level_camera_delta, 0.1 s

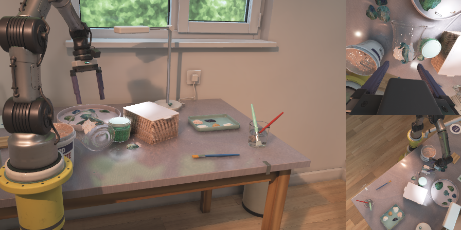R -283 346 1082, 17 97 -19, 75 0 66, 80. Camera 541, 1 34 94, 100 -4 0

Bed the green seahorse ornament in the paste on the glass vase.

R497468497500500500500
